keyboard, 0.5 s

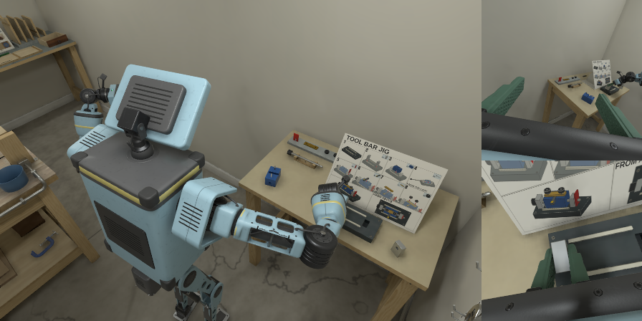R 374 1037 831, 38 79 47, 78 0 -63, 20. L -517 701 1226, 98 9 19, 19 1 -98, 110. Base. Camera 1125, -3 69 73, 100 5 0

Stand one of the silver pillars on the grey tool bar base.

R> f9 x19
